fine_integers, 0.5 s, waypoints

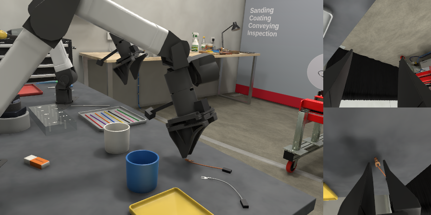R 513 -179 22, 34 -25 -91, 59 81 0, 20. L 329 304 106, 46 -11 -88, 44 89 12, 75. Camera 434 -781 310, 3 96 -28, 100 -2 4
51317,-17943,2191,8402,25887,-1847,1999,32898,30407,10601,6327,25697,68,7500

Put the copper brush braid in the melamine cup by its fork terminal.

51646,-18378,1359,8401,25887,-1847,1999,32899,30406,10601,6327,25697,68,7500
